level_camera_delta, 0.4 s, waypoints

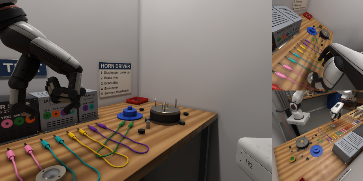R -201 108 346, -8 100 -4, 71 8 69, 33, tips 22 29 160, 22 105 162, 9 62 105, -14 57 93, -30 55 85. Base. Camera 1038, 0 14 99, 100 0 0

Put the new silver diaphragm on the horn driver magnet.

R518573455496506499501t501500501m500500499r500500499l501500499 B500500500
